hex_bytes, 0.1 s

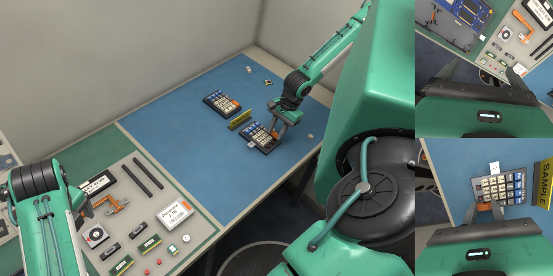R 298 884 795, -17 97 -16, -68 0 73, 33. L -250 686 297, 0 100 0, 39 0 92, 110. Base. Camera 943, 4 76 65, 100 -6 0

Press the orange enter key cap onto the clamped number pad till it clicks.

7F9800815800800800C92800800800800800800000800800800
